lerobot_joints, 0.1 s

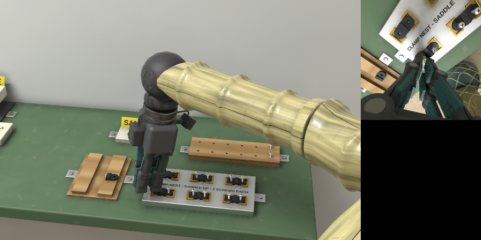R joints 101 25 78 93 -71 -79 -67, 743 44 848, -12 12 -99, -74 -67 1, 7. Torso joints 496. Camera -6 -358 1533, 77 34 -54, 41 -91 0
{"j1.pos": 101.1, "j2.pos": 24.8, "j3.pos": 78.5, "j4.pos": 93.3, "j5.pos": -71.1, "j6.pos": -79.2, "j7.pos": -66.9, "grip.pos": 6, "t1.pos": 496.2}

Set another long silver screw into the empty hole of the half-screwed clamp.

{"j1.pos": 102.6, "j2.pos": 25.5, "j3.pos": 76.4, "j4.pos": 94.7, "j5.pos": -72.3, "j6.pos": -74.0, "j7.pos": -41.7, "grip.pos": 6, "t1.pos": 496.0}
